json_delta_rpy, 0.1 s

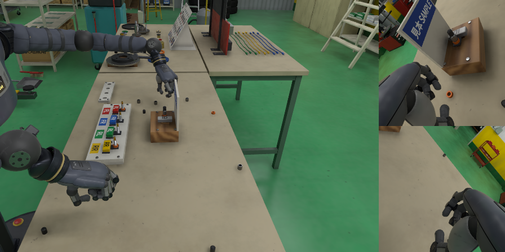R 399 -420 124, 6 1 -100, 96 26 7, 15, tips 17 26 106, 17 68 108, 7 44 74, -10 40 66, -21 39 59. L 663 189 75, 1 -6 -100, -38 92 -6, 17, tips 17 -24 106, 17 -69 108, 6 -43 74, -10 -40 66, -21 -39 59. Base. Camera 475 -925 621, 22 82 -52, 97 -24 3

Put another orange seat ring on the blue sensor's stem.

{"left": {"position": {"x": 9.9, "y": -6.6, "z": -12.6}, "rotation": {"roll": -0.1, "pitch": 0.0, "yaw": 1.7}}}
